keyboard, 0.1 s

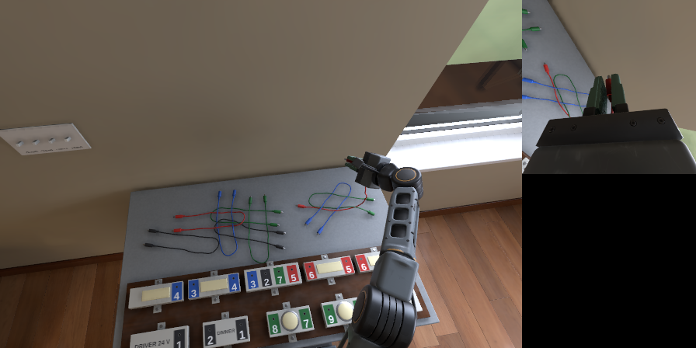R 303 707 510, -48 49 73, 24 -73 65, 11. Base. Camera 1003, 2 84 55, 100 -2 0

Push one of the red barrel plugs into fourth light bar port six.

> d5 r29 s4 i4 l5 x11
